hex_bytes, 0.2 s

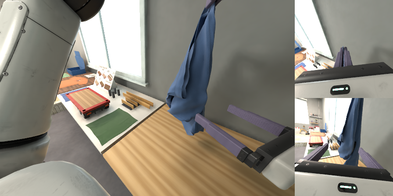R 216 195 238, -34 7 94, 94 0 34, 128. L 201 -106 413, 10 20 97, 99 1 -11, 4. Base. Head 38 30. Camera 1359, 0 50 87, 100 0 0

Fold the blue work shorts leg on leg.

7FB8067E37E27FE8030007F88947D77B47F5814FFF800800835800800
